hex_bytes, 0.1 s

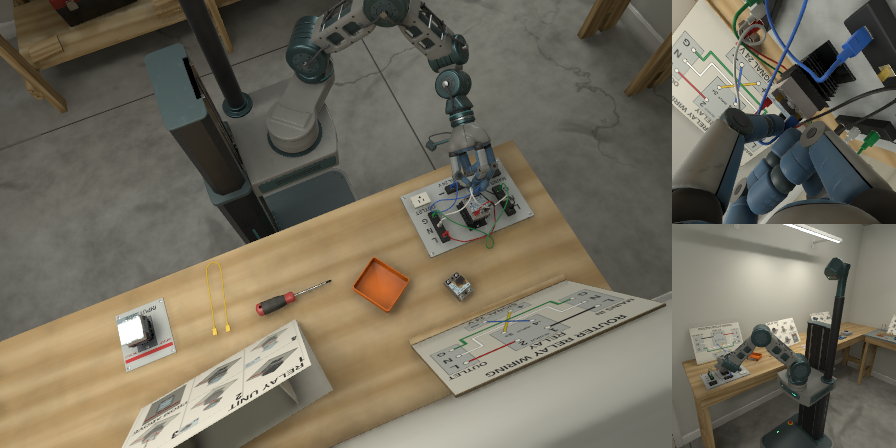R 283 1031 511, 23 43 -87, 94 11 31, 0, tips 0 -13 158, -23 0 98, 0 6 153, 12 0 135. Base. Camera 1996, -7 92 38, 100 7 0

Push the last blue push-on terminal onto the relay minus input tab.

80F80580B800800800FFF8008287F5800800800800800800800800800800800800
